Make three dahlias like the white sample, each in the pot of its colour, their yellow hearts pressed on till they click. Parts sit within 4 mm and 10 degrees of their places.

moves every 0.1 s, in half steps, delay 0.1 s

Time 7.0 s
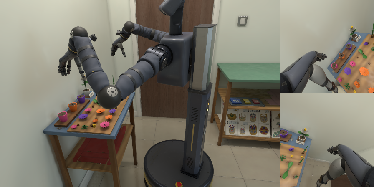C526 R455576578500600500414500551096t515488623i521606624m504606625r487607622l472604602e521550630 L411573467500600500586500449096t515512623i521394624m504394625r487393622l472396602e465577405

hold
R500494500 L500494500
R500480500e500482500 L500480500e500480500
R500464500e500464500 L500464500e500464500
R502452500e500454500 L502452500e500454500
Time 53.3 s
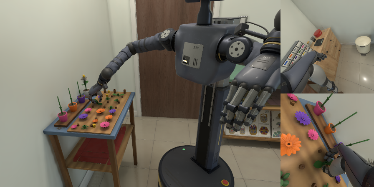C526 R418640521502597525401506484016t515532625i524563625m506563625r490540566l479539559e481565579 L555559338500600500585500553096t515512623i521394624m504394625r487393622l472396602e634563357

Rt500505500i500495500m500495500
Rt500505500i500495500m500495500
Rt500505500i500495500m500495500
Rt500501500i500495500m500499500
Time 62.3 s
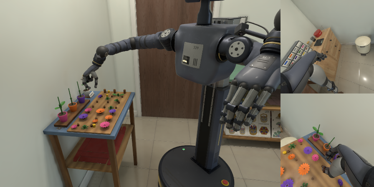C526 R423610508514597482403510479023t514528624i524566625m507566625r490540566l479539560e487554588 L555559338500600500585500553096t515512623i521394624m504394625r487393622l472396602e634564357

R578560571483454492500
R573556566482458492500
R563550560484462494500
R554546556486466495500
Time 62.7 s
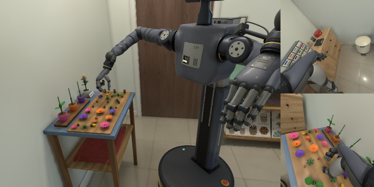C526 R440621522526594477415511449023t514528624i524566625m507566625r490540566l479539560e498540596 L555559338500600500585500553096t515512623i521394624m504394625r487393622l472396602e634564357

R543538547489474497500e522490513
R533528533491480498500
R519514516496488499500
R508506506
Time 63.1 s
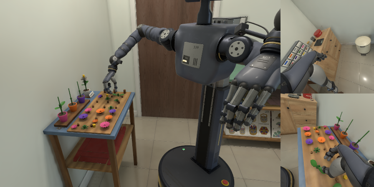C526 R447627529531592476424509436023t514528624i524566625m507566625r490540566l479539560e502538598 L555558338500600500585500553096t515512623i521394624m504394625r487393622l472396602e634564357

hold
hold
hold
R505522495
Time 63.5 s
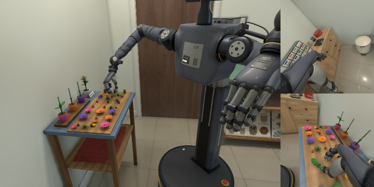C526 R447627529531592476424509436023t514528624i524566625m507566625r490540566l479539560e502538598 L555559338500600500585500553096t515512623i521394624m504394625r487393622l472396602e634564357

R512542489502498500500
R514546488
R512540491
R512536491
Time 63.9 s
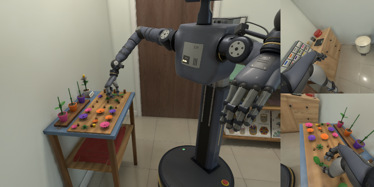C526 R450636527532592477425510435023t514528624i524566625m507566625r490540566l479539560e498542597 L554559338500600500585500553096t515512623i521394624m504394625r487393622l472396602e634564357

R511530493
R507518496
hold
hold
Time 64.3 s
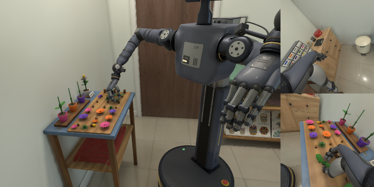C526 R451641526532592477425510435023t514528624i524566625m507566625r490540566l479539560e497544596 L555559338500600500585500553096t515512623i521394624m504394625r487393622l472396602e634564357

Rt501505500i500497500m500497500
Ri500496500m500496500
Rt500505500i500496500m500496500
Rt500504500i500496500m500496500
Rt500504500i500496500m500496500
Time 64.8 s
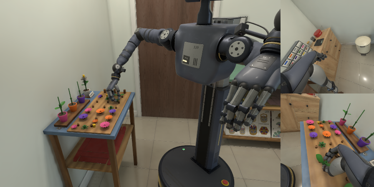C526 R451640526532592477425510435013t515533624i524561625m507562625r490540566l479539560e497544596 L555559338500600500585500553096t515512623i521394624m504394625r487393622l472396602e634564357

Rt500504500i500496500m500496500
Rt500504500i500495500m500495500
Rt500499500i500495500m500495500
Rt500503499i500499499m500499499
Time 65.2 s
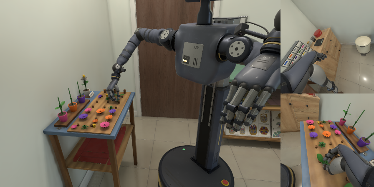C526 R451640526532592477425510435006t515536625i524557626m507558626r490540566l479539560e497544596 L555559338500600500585500553096t515512623i521394624m504394625r487393622l472396602e634564357

Rt501509497i499499498m499499498r500500499l500500499
Rt501514496i499498499m499498498r500500497l501500497
Ri499496499m499496498
Rt500509497i499494498m500495498r500500497l501500497
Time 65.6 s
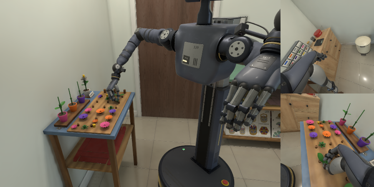C526 R451640526532592477425510435004t516539624i524558625m506558625r490540564l479539558e497544596 L555559338500600500585500553096t515512623i521394624m504394625r487393622l472396602e634564357

Rt500505498i499495498m500496498r500500497
Rm500496499l500500498
Ri499497499m500497499r500500497l500500498
Rl500501498
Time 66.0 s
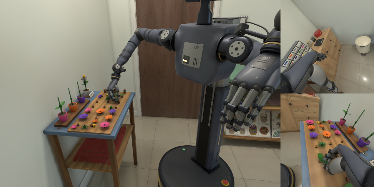C526 R451640526532592477425510435004t515538624i524557625m506557625r490540561l479540555e497544596 L555559338500600500585500553096t515512623i521394624m504394625r487393622l472396602e634564357

R500496500
R498478499r500501498l500501498
R495458497
R488446493502504501500
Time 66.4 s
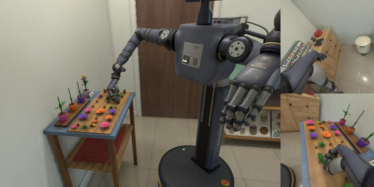C526 R451637526532592477425510435004t515538624i523557625m506557625r490540558l479541552e498542597 L554559338500600500585500553096t515512623i521394624m504394625r487393622l472396602e634564357

R477442483505510503500t500506498r499501499l500501499
R460432473507516504500
R449418463510522508500
R442408459513528509500t499507498r500502499
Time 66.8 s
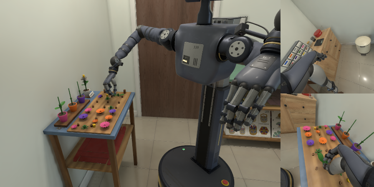C526 R444624521527594479419510442004t515538624i523557625m506557625r490541557l478542551e499539597 L555559338500600500585500553096t515512623i521394624m504394625r487393622l472396602e634564357

R436406459513530511500
R427412459513530511500t500508498i499496499
R419424459513530511500t500509497m500496498
R406440462513530511500t500510497i499495498m500495498
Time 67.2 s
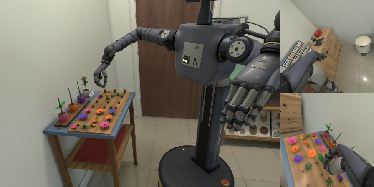C526 R430604513515597484408508462004t515538624i523557625m506557625r490543556l478542551e492547592 L555558338500600500585500553096t515512623i521394624m504394625r487393622l472396602e634564357

R397456462513530511500t500509497
R392470464513530509500
R390480464513528511500
R390486466515528511500
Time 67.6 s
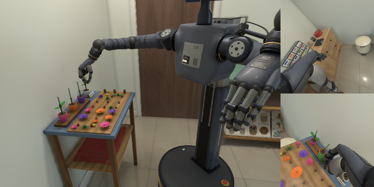C526 R407595505505599490401504484004t515538624i523557625m506557625r490543556l478542551e476560574 L555558338500600500585500553096t515512623i521394624m504394625r487393622l472396602e634564357

R397490469513526511500
R419494473511520510500
R444496481508514506500e471494441
R471498491505508505500e484492469
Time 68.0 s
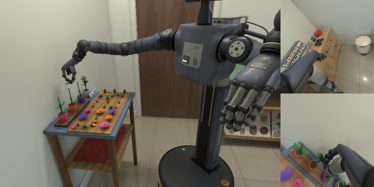C526 R387593499498600498400498502004t515538624i523557625m506557625r490543556l478542551e466562556 L554559338500600500585500553096t515512623i521394624m504394625r487393622l472396602e634564357

Rt500508497i500496499m500496498
Rt500506498i500497499m500497499
R500502502
hold
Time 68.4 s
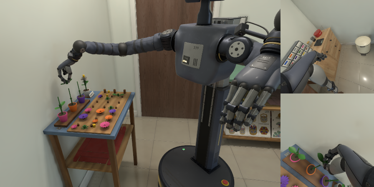C526 R384593499496600500400496504004t515538624i524556625m506557625r490543556l478542551e466562555 L555558338500600500585500553096t515512623i521394624m504394625r487393622l472396602e634564357

hold
hold
R504516499500482506500
R508530500499468513500
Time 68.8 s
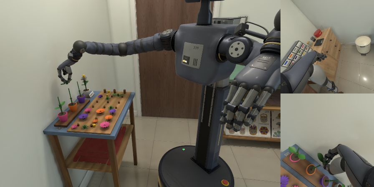C526 R385594498494600500400494499004t515538624i524557625m506558625r490543556l478542551e467563557 L555559338500600500585500553096t515512623i521394624m504394625r487393622l472396602e634564357

R507528502498476509500
R502518501
R501516498498498500500t500508498i499496499m500496498
R500516498
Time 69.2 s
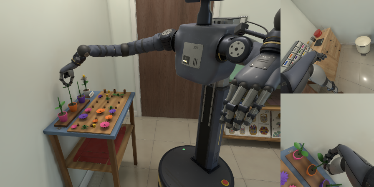C526 R385599498490600498401490488004t515538624i524557625m506558625r490543556l478542551e469565561 L555558338500600500585500553096t515512623i521394624m504394625r487393622l472396602e634564357

R500516500
R500518502
R500532502
R498544500
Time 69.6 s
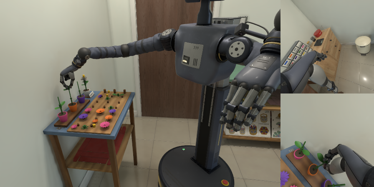C526 R385604499490600497401490488004t515538624i524556625m506557625r490543556l478542551e470566561 L555558338500600500585500553096t515512623i521394624m504394625r487393622l472396602e634564357

R498554500
R498554500
R500546502
R500532500
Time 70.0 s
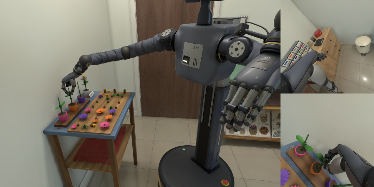C526 R385615499491600498401490488004t515538624i524556625m506557625r490543556l478542551e471570561 L554559338500600500585500553096t515512623i521394624m504394625r487393622l472396602e634564357

R500518500
R500506500
hold
hold
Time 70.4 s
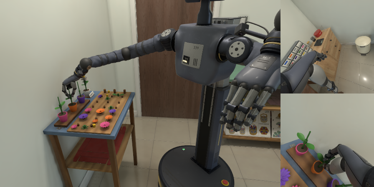C526 R385617499490600497401490488004t515538624i524556625m506557625r490543556l478542551e471571561 L555559338500600500585500553096t515512623i521394624m504394625r487393622l472396602e634564357

Rt501506498i499497499m500497499
Rt500502500i500499500m500499500
Rt500499500i500501500m500501500
Rt500498500i500502500m500502500
Rt500497500i500504500m500503500
Rt500497500m500504500
Ri500503500
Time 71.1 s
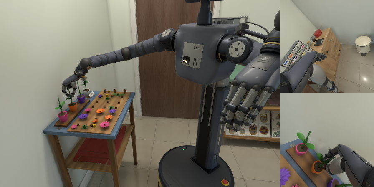C526 R385617499490600498401490488010t515535625i524559625m507560625r490543556l478542551e471571561 L555559338500600500585500553096t515512623i521394624m504394625r487393622l472396602e634564357

Ri500502500
Rm500499500
hold
Rt500499500i500499500r500499501l500500501
